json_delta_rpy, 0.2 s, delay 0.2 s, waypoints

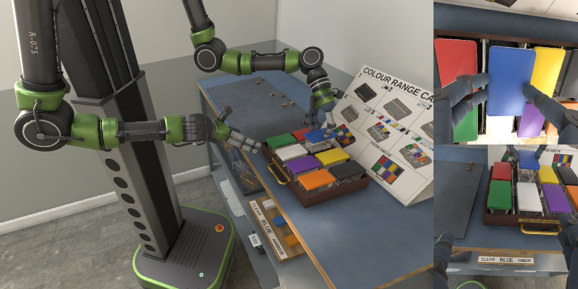R 334 51 127, 68 48 -56, 65 -75 14, 126, tips 0 -75 145, 12 74 147, -12 74 147. L 569 159 121, 8 -11 -99, 60 -79 13, 42, tips 0 30 145, 12 -29 146, -12 -29 146. Base. Camera 513 -628 643, -31 73 -60, 94 33 -9

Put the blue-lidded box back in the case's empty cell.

{"right": {"position": {"x": 0.0, "y": -0.1, "z": -0.2}, "thumb": {"thumb_x": 0.0, "thumb_y": -0.5, "thumb_z": -0.2}, "index": {"index_x": 0.0, "index_y": 0.3, "index_z": 0.0}, "middle": {"middle_x": 0.0, "middle_y": -0.1, "middle_z": 0.2}}, "left": {"position": {"x": 0.0, "y": 0.0, "z": -40.0}, "rotation": {"roll": 0.0, "pitch": 0.0, "yaw": 0.3}, "grip": 0.21, "thumb": {"thumb_x": 0.0, "thumb_y": -11.2, "thumb_z": -2.5}, "index": {"index_x": 0.0, "index_y": 8.4, "index_z": -1.5}, "middle": {"middle_x": 0.0, "middle_y": 8.3, "middle_z": -1.8}}, "base": {"forward": 0.1, "left": -0.1, "turn_left": 0.0}}
